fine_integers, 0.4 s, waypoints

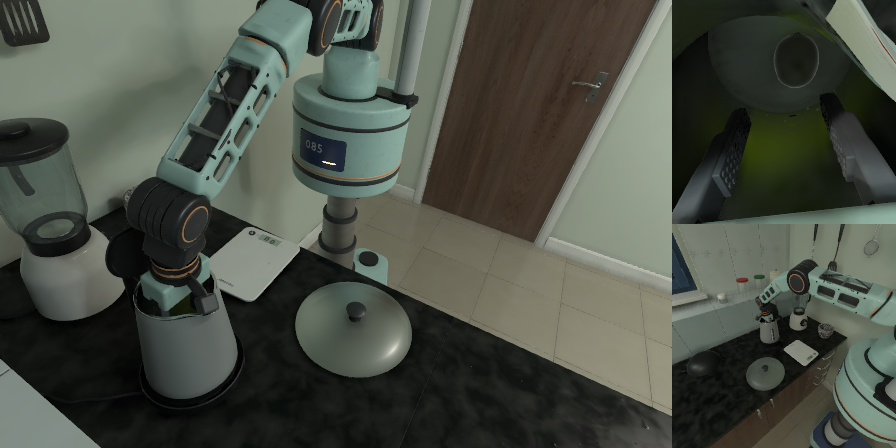R 739 91 135, 0 -14 -99, 100 1 0, 53. Camera 991 485 662, -72 -36 -60, -50 86 8
73925,9073,13481,21407,21576,-1501,5274

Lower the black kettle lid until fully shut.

74030,9277,14805,21403,21581,-1507,5274
